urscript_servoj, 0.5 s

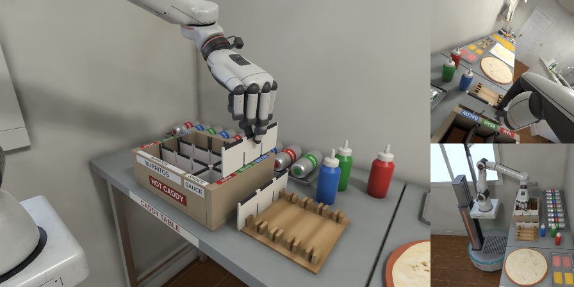R joints 11 5 105 -67 82 78, 540 -238 1079, 3 -7 -100, -9 -99 6, 0, tips 21 56 177, 23 77 179, 9 63 93, -14 59 83, -30 58 75. Torso joints 502. Base. Camera 96 -541 1263, 67 64 -36, 69 -73 -1
servoj([0.1857, 0.0949, 1.8405, -1.1699, 1.4279, 1.3663])
rq_move(255)
set_thumb([0.021, 0.056, 0.177])
set_index([0.023, 0.077, 0.179])
set_middle([0.009, 0.063, 0.093])
set_ring([-0.014, 0.059, 0.083])
set_little([-0.030, 0.058, 0.075])
set_torso([0.502])
set_base([0.000, 0.000, 0.0000])

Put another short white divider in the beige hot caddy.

servoj([-0.0609, 0.0271, 1.8867, -1.1954, 1.6238, 1.4650])
set_thumb([0.022, 0.063, 0.175])
set_index([0.024, 0.070, 0.177])
set_base([0.000, 0.000, -0.0001])
